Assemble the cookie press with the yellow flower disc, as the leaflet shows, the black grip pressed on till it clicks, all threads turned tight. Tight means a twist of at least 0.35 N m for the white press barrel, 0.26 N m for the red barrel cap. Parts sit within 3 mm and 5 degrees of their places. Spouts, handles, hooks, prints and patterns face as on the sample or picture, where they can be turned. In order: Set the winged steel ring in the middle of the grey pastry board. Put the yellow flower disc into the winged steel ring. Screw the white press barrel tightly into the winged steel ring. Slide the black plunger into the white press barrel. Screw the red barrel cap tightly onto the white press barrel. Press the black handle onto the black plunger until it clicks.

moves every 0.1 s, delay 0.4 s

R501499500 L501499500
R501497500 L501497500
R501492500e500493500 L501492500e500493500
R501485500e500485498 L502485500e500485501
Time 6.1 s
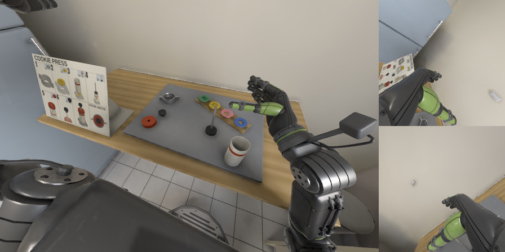C550 R536549322422499563563487577096t515488623i521606624m504606625r487607622l472604602e580620243 L447499335546514587588500453096t515512623i521394624m504394625r487393622l472396602e379520269

R501479499e500479499 L502478499e500479500
R501475500e500477504 L502474500e501476498
R501474500e500477505 L501474500e501477498
R502475500e500478503 L501475500e500478500
R501478499e500479500 L501477499e500479501
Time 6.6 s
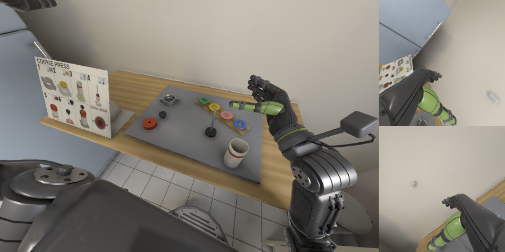C550 R536549322422499563563487577096t515488623i521606624m504606625r487607622l472604602e581621243 L447499335546514587588500453096t515512623i521394624m504394625r487393622l472396602e380521268

R501479499e500480498 L501479499e500480501
R501480499e500480499 L502479499e500480500
R501479500e500480500 L502478499e500480500
R501479500e500480500 L501479499e500480500
R501479499e499480499 L501479500e499481501
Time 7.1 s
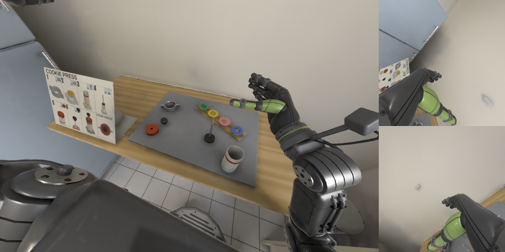C550 R536547321422499563563487577096t515488623i521606624m504606625r487607622l472604602e581620245 L447497335546514587588500453096t515512623i521394624m504394625r487393622l472396602e380520268

R501482499e499481496 L501482500e499482502
R501487499e499485492 L501487499e498486503
hold
hold
L501499499
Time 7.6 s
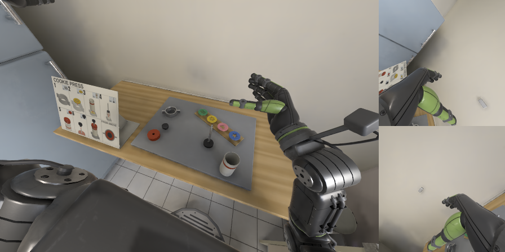C550 R536548321422499563563487577096t515488623i521606624m504606625r487607622l472604602e580620245 L447497335546514587588500453096t515512623i521394624m504394625r487393622l472396602e380520268

hold
hold
hold
L503500500499501499500
L506503501498503497500
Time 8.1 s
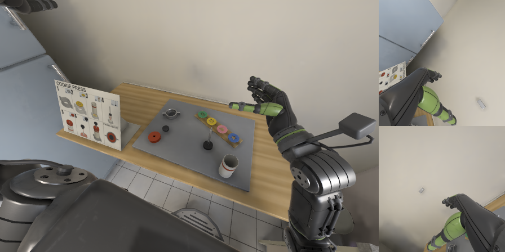C550 R536549321422499563563487577096t515488623i521606624m504606625r487607622l472604602e580620242 L447499335546514587588500453096t515512623i521394624m504394625r487393622l472396602e379520268

L510508503496505494500e498504504
L514514505493508490500e499505504
L519519505489511486500e498507505
L524521504486513481500e498509508
L529524503483514477500e498510510
L533526500480515473500e498513512
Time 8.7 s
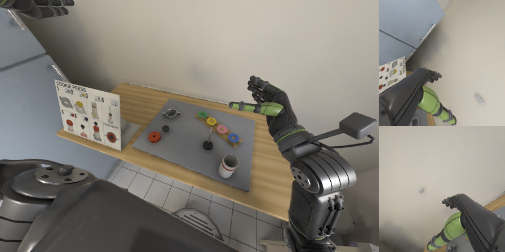C550 R536549321422499563563487577096t515488623i521606624m504606625r487607622l472604602e580620243 L450502336552515584585492449096t515512623i521394624m504394625r487393622l472396602e379520269

L537525496477516468500e497516513
L539522491472516464500e497518514
L540517487467515460500e498519515
L540510484463514456500e499521516
L537502483458512454500e500522517
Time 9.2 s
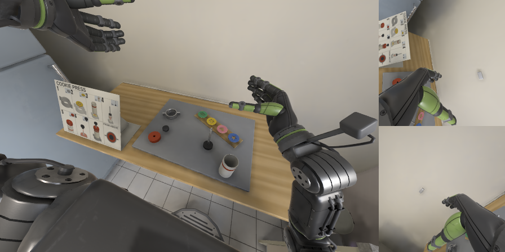C550 R536549321422499563563487577096t515488623i521606624m504606625r487607622l472604602e580620243 L465515337577510563557443441096t515512623i521394624m504394625r487393622l472396602e378525274

L533493484453511452500e501524518
L527486488448509452500e501526518
L519479495443508452500e503526518
L511476505439507452500e504528518
L504477517437506453500
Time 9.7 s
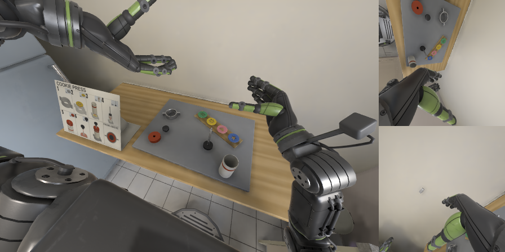C550 R536549321422499563563487577096t515488623i521606624m504606625r487607622l472604602e580620242 L486520329586479546479402494096t515512623i521394624m504394625r487393622l472396602e377534281

L498483528435505455500
L493491538433504456500
L491502545433504458500
L491515550433503460500
L492529551434501463500
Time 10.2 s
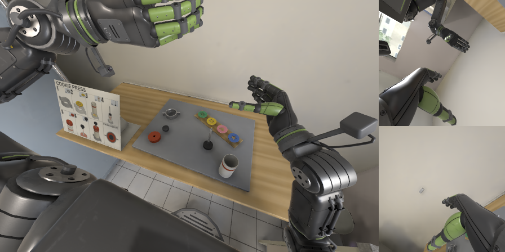C550 R536549321422499563563487577096t515488623i521606624m504606625r487607622l472604602e580620243 L492509335567479571429509570096t515512623i521394624m504394625r487393622l472396602e379549291

L494542548436500466500e508523509
L497552541439499469500e509521508
L500559533441497473500e510521508
L503564524444496477500e510521507
L505565515449496480500e509518505
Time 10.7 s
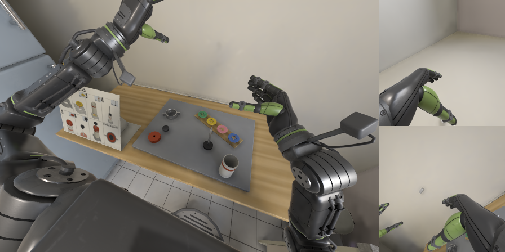C550 R536549321422499563563487577096t515488623i521606624m504606625r487607622l472604602e580620242 L488518358569520569470595502096t515512623i521394624m504394625r487393622l472396602e384562297

L507563506454495484500e509516505
L508557499459495488500e509514505
L509550494464495491500e507512504
L508543491470496493500
L506535490476497495500
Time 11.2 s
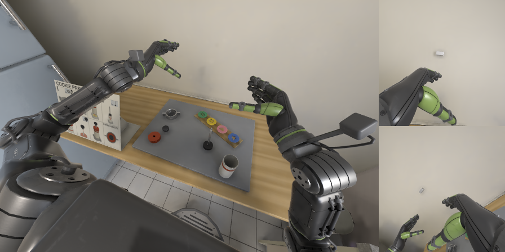C550 R536549321422499563563487577096t515488623i521606624m504606625r487607622l472604602e580620242 L489552372582544536510551415096t515512623i521394624m504394625r487393622l472396602e389573301

L505526490481498497500
L504516492487498499500
L502508495493499500500
hold
hold
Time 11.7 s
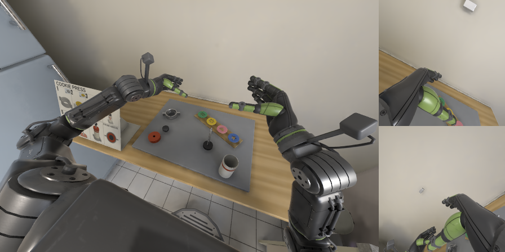C550 R536549321422499563563487577096t515488623i521606624m504606625r487607622l472604602e580620242 L493577368587546515520493402096t515512623i521394624m504394625r487393622l472396602e393580303

hold
hold
hold
L501497498
L502497497
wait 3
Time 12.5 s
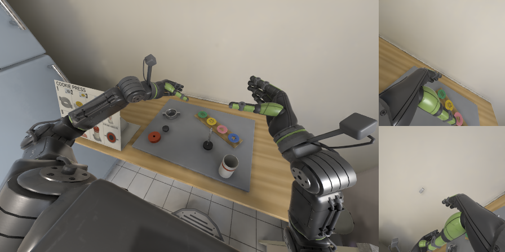C550 R536549321422499563563487577096t515488623i521606624m504606625r487607622l472604602e580620242 L494580367587547512521484404096t515512623i521394624m504394625r487393622l472396602e394581303

B500502505
B500509519
B499518536
B499522546
B499521543
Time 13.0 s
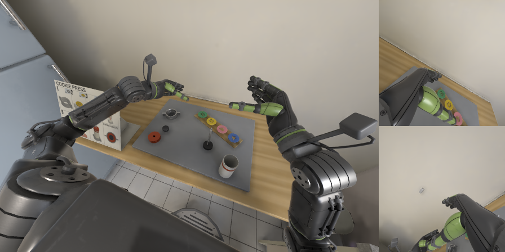C550 R536549321422499563563487577096t515488623i521606624m504606625r487607622l472604602e580620242 L494580367587547512521484404096t515512623i521394624m504394625r487393622l472396602e394581303

B500515530
hold
hold
hold
hold
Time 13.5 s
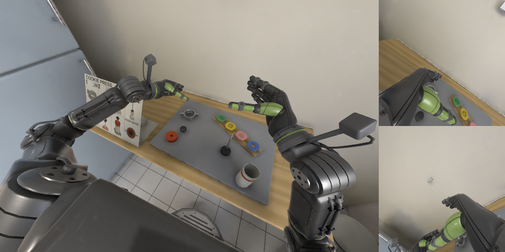C550 R536549321422500563562487577096t515488623i521606624m504606625r487607622l472604602e582620240 L494580366587547512521484404096t515512623i521394624m504394625r487393622l472396602e397581303

hold
L494500501
hold
hold
hold
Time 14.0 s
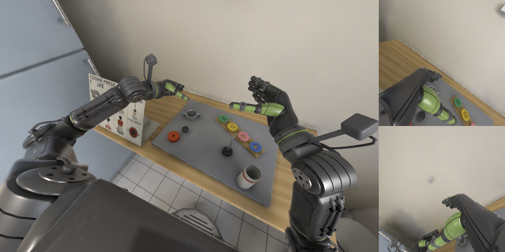C550 R536549321422499563563487577096t515488623i521606624m504606625r487607622l472604602e579620243 L494580367587548512521484404096t515512623i521394624m504394625r487393622l472396602e393581304

R502499498 L504503503500499502500
L505510510500499505500
L506519516500498508500
L508526519500497510500
L509534520499497513500
